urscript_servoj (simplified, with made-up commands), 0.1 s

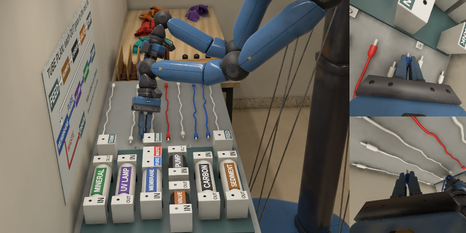R joints 25 11 107 26 -101 -51, 538 -320 115, 41 29 -87, -58 82 0, 13. L joints -33 37 50 -31 -93 -52, 597 12 31, 20 48 -85, 97 2 24, 13. Torso joints 726. Base. Camera 743 1398 848, -16 -86 -48, -98 20 -3
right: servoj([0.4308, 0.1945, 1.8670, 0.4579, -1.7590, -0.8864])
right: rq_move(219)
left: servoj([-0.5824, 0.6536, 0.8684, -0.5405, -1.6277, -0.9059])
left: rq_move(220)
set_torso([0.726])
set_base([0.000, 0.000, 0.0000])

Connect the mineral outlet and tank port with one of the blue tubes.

right: servoj([0.3698, 0.1999, 1.8719, 0.4350, -1.7471, -0.8288])
right: rq_move(255)
left: servoj([-0.5728, 0.6404, 0.9474, -0.5271, -1.6773, -0.9317])
left: rq_move(255)
set_base([0.000, 0.000, -0.0002])
